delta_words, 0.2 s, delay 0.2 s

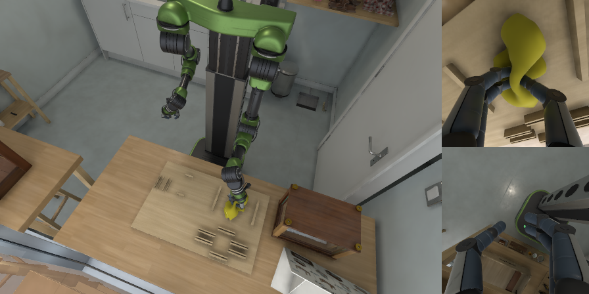R -258 1202 1022, 0 93 36, 97 -9 23, 31, tips 0 -25 145, 12 24 146, -12 24 147. L 151 1174 422, 0 100 -1, 62 -1 -79, 5, tips 0 12 144, 12 -12 145, -12 -9 145. Base. Camera 2038, 5 83 55, 100 -6 0

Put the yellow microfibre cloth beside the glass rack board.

R right 0t500500500i500500500m500500500 L right 0 tipaway 0 open 74t500537501i500465501m500459501 B500500500
